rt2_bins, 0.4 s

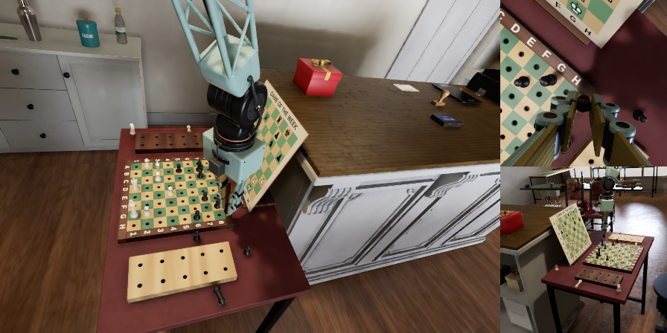R 436 -563 114, 6 -10 -99, -83 -55 1, 18. Base. Camera 3 -395 662, 69 -32 -65, -27 -94 19

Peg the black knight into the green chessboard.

0 159 163 128 128 128 73 239 128 128 128
